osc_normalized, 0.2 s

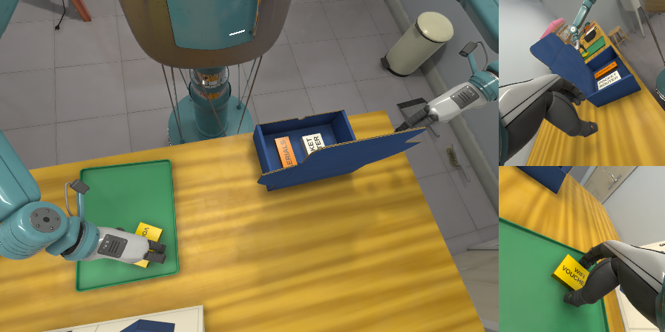R 572 -252 839, 1 2 -100, 51 86 3, 67, tips 15 6 124, 21 88 126, 4 88 125. L 453 406 963, 6 -16 -99, -33 93 -17, 52, tips 15 -13 124, 21 -80 125, 4 -80 126. Base. Camera 620 -91 1449, -28 19 -94, 23 97 12

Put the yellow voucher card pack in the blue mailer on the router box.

[0.000, 0.000, 0.000, 0.000, 0.000, 0.000, -0.20, 0.000, 0.038, 0.000, 0.000, -0.026, 0.000, 0.000, -0.036, 0.000, 0.000, 0.000, 0.000, 0.000, 0.000, 0.000, -0.08, 0.000, 0.000, 0.000, 0.000, 0.000, 0.000, 0.000, 0.000, 0.000, 0.000, 0.000, 0.000]
